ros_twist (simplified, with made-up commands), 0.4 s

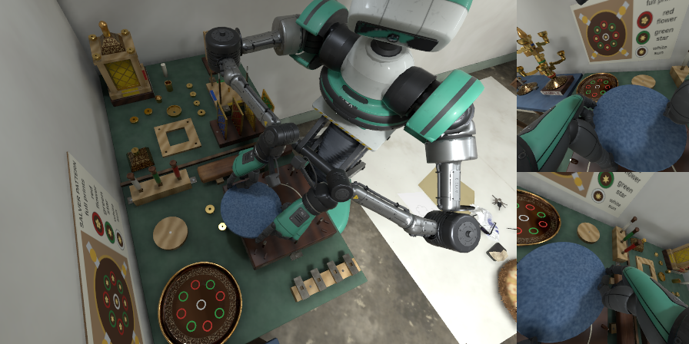R 486 -39 131, -16 19 -97, 65 -72 -25, 0, tips 33 78 95, 28 110 121, 5 40 64, -10 37 58, -22 37 54. L 525 75 120, 7 -40 -91, -99 -15 0, 70, tips 8 9 123, 10 -109 122, 6 -44 68, -10 -42 60, -22 -40 55. Base. Camera 755 188 805, -40 -31 -86, -71 70 8

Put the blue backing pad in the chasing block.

right_twist: {linear: {x: -0.133, y: 0.089, z: -0.004}, angular: {x: -0.02, y: 0.00, z: -0.12}}
right_gripper: {position: 0.000}
right_thumb: {thumb_x: 0.000, thumb_y: 0.000, thumb_z: 0.000}
right_index: {index_x: 0.001, index_y: -0.003, index_z: 0.001}
right_middle: {middle_x: 0.000, middle_y: 0.000, middle_z: 0.000}
right_ring: {ring_x: 0.000, ring_y: 0.000, ring_z: 0.000}
right_little: {little_x: 0.000, little_y: 0.000, little_z: 0.000}
left_twist: {linear: {x: -0.122, y: 0.083, z: -0.003}, angular: {x: 0.00, y: -0.01, z: -0.10}}
left_gripper: {position: 0.057}
left_thumb: {thumb_x: 0.000, thumb_y: 0.012, thumb_z: -0.003}
left_index: {index_x: 0.000, index_y: -0.008, index_z: -0.002}
left_middle: {middle_x: 0.000, middle_y: 0.000, middle_z: 0.003}
left_ring: {ring_x: -0.001, ring_y: 0.001, ring_z: 0.001}
left_little: {little_x: -0.001, little_y: -0.001, little_z: 0.002}
cmd_vel: {linear: {x: 0.000, y: 0.000}, angular: {z: 0.000}}
